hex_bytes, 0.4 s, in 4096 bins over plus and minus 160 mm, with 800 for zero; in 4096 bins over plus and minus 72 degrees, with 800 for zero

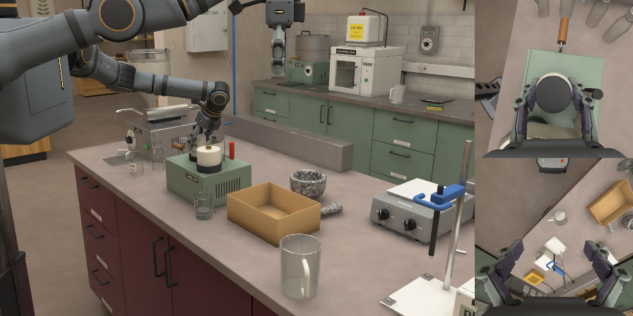R 82 123 911, 0 100 0, 13 0 99, 106. L -150 457 1581, -39 85 36, 68 0 73, 54. Camera 1550, 0 31 95, 100 1 0

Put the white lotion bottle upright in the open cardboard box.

7FC80780180080080000184F811778800800800874
